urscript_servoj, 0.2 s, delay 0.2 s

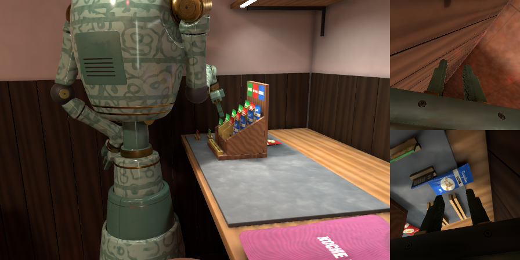R joints 15 -6 -14 93 22 -121 -63, 452 -184 920, 22 -24 -95, 89 44 9, 36. L joints -19 13 -34 77 -13 -86 42, 144 290 695, 16 58 -80, -57 -61 -55, 26. Torso joints 474. Base. Camera -957 -702 1179, 88 41 -22, 42 -91 -2
servoj([0.2673, -0.0973, -0.2414, 1.6275, 0.3901, -2.1096, -1.1083]) # right
rq_move(171) # right
servoj([-0.3323, 0.2347, -0.5994, 1.3502, -0.2202, -1.4988, 0.7318]) # left
rq_move(194) # left
set_torso([0.474])
set_base([0.000, 0.000, 0.0000])

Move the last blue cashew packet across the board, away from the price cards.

servoj([0.2643, -0.0476, -0.0883, 1.5618, 0.5877, -1.8500, -0.5643]) # right
